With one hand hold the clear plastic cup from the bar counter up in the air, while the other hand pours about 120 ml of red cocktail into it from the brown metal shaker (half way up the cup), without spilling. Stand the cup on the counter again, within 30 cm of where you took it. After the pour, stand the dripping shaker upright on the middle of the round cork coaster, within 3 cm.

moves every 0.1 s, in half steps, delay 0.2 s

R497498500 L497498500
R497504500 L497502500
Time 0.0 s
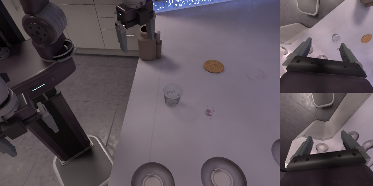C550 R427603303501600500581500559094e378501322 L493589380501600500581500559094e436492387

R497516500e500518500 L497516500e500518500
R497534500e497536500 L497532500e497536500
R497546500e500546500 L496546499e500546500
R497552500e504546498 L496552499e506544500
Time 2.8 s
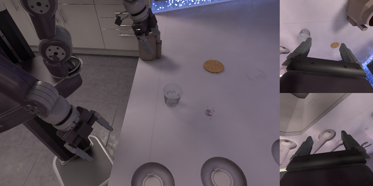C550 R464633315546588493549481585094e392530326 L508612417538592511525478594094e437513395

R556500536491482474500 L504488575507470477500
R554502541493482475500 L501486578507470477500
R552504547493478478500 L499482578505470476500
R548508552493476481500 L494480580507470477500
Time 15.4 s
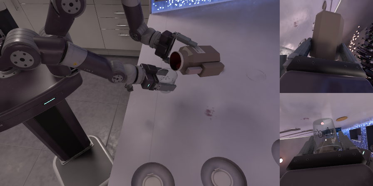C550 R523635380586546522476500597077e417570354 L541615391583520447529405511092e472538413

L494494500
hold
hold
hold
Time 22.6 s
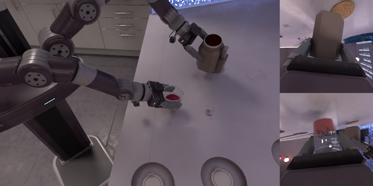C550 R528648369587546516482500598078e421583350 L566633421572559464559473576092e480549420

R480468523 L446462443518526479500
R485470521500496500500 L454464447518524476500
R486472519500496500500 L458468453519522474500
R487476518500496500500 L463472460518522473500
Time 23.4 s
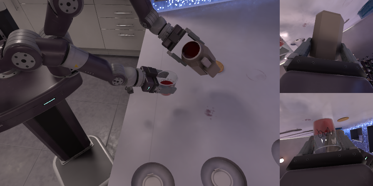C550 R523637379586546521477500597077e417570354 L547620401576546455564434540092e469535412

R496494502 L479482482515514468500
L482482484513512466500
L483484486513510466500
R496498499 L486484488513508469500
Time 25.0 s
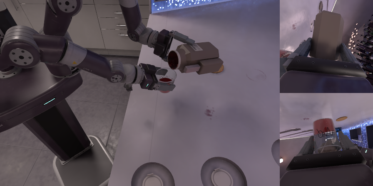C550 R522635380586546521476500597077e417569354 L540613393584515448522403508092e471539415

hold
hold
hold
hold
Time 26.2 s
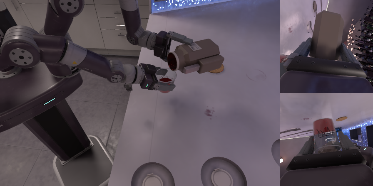C550 R522635380586546521476500597077e417569354 L539612393585506448508400502092e473543416

L496490499502500491500
L496492499501500493500
hold
hold
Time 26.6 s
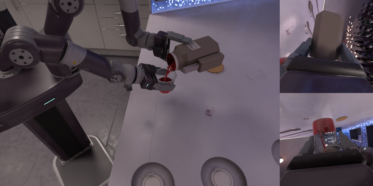C550 R522635380586546521476500597077e417569354 L539611393586501448502400500092e473543416

hold
hold
hold
hold
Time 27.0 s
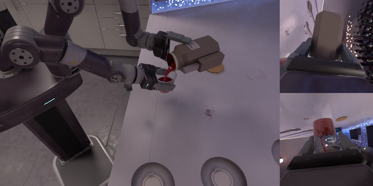C550 R522635380586546521476500597078e417569354 L538610393586500448500400500092e473544416

hold
hold
L499502502495500512500
L503508503488500526500
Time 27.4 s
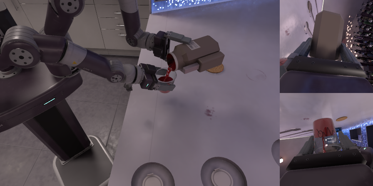C550 R522635380586546521476500597078e417569354 L538610393586500448500400500092e473544416

L505508504485500532500
L503508503487498531500
L503508505487496531500
L503508505485496532500
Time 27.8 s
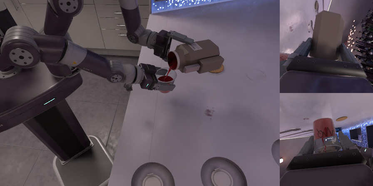C550 R522635380586546521476500597078e417569354 L540613393584514448520402507092e471539414

L508506509485494529500
R497498497 L512506513485490529500
R502502491 L521508518485488529500
R506508484498502499500 L529508522485488527500
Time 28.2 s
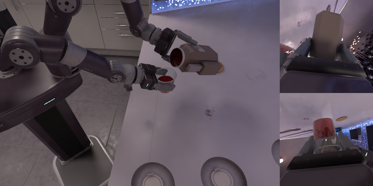C550 R522635380586546521476500597078e417569354 L542616395581529449543412518092e469535413

R510512477498504499500 L534508524483486525500
R511514472501504498500 L537510527483482525500
R511518469501504498500 L538510530483482525500
R512520468500504500500 L538508533482482524500
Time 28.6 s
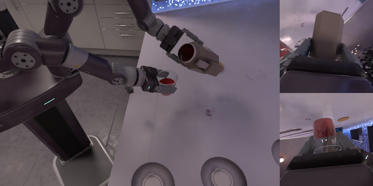C550 R524638377587546520478500598078e418572352 L549619400578542453560427533092e471536413

R515518468500506500500 L537508537482480524500
R513518469500506500500 L536508541482478521500
R513518469500506500500 L534508546480478520500
R512518468500506500500 L535506549480478520500
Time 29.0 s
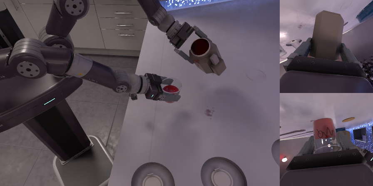C550 R528642370587546517481500598078e420578350 L558622407574552457567445550092e475539414

R509520471 L533506550480476517500
R507522477500504497500 L535506551480474517500
R503522484 L535506551478476516500
R501522490 L534504553478476513500
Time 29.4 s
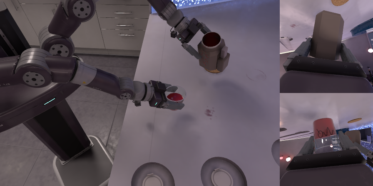C550 R531647364588546514484500599078e422585347 L566624417572557462564464568092e479545418

R497522495 L533504550478474513500
R494518498 L536504547478474513500
R496516499 L536510544477474512500
R496512499 L533520542477476509500
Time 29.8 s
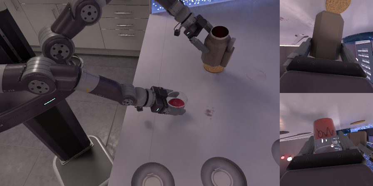C550 R532653362588545513486500599078e422590347 L575627428571561465554484583092e483553422

R496510499 L523538528483484504500
R496504499 L509554513492492501500
R496502499 L499552504
L493538499
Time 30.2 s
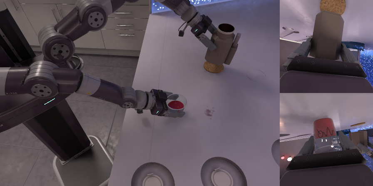C550 R532656363588545513486500599078e422593347 L582634435572561467543499590092e487565426

L493520496
hold
hold
hold
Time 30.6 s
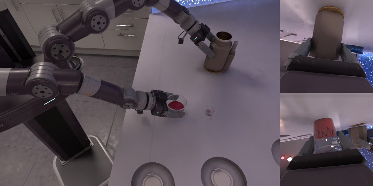C550 R532657363588545513486500599078e422594347 L582642436572561467542499591092e488569426

hold
R494496498500500500516 L494496500
L494500500
L496504499
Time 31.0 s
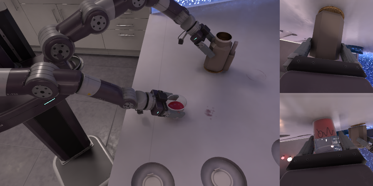C550 R532657363588545513486500599080e422593347 L582642435572561467542499591092e488569427

L497506500
L497506500
L496506499
L496494499
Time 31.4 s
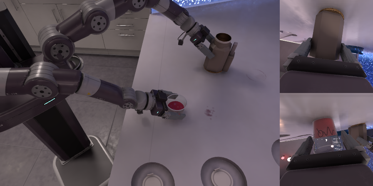C550 R532656362588545513486500599094e422593347 L582643436572561467542499591092e488570427

hold
hold
hold
L496496499
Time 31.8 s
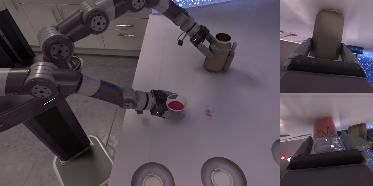C550 R532656362588546513486500599094e422593347 L582643436572561467542499591092e488571427

hold
L496498499500500500510
hold
R494496498 L496496499
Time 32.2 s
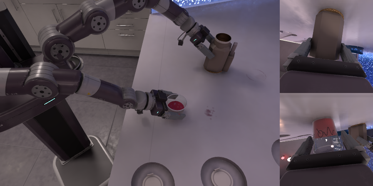C550 R532656362588545513486500599094e422593347 L582643436572561467542499591092e488571427

R477486496 L483486504
R456476493 L467474511
R441466491 L452460519
R437464490 L443452523499500502500
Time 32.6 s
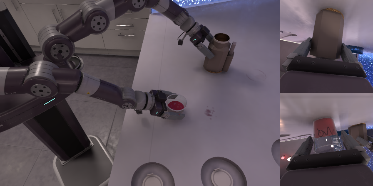C550 R529655362588545513486500599094e421586347 L580642436572561467542499591094e486567427

R450462491 L452450519
R464464493 L465456512
R483476496 L482474506
R494490498 L493490502
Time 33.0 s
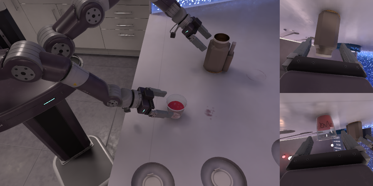C550 R518648360588545513486500599094e419574346 L571633440572561467541500591094e481558429

hold
hold
hold
hold
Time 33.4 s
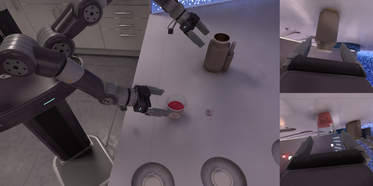C550 R516646360588545513486500599094e418570346 L569630441572561467542500591094e480555429

hold
hold
hold
hold
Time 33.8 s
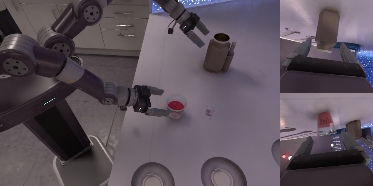C550 R516646360588545513486500599094e418570346 L569630441572561467542500591094e480555429

hold
hold
hold
hold
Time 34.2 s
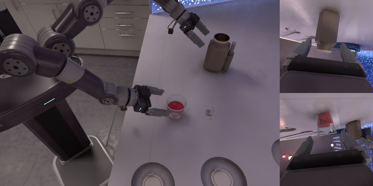C550 R516646360588545513486500599094e418570346 L569630441572561467542500591094e480555429

hold
hold
hold
hold
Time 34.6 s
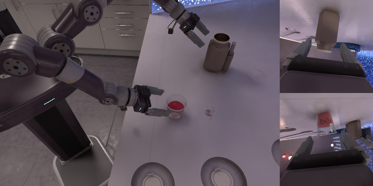C550 R516646360588545513486500599094e418570346 L569630441572561467542500591094e480555429

hold
hold
hold
hold
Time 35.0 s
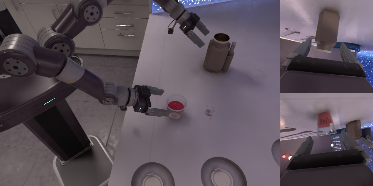C550 R516646360588545513486500599094e418570346 L569630441572561467542500591094e480555429

done
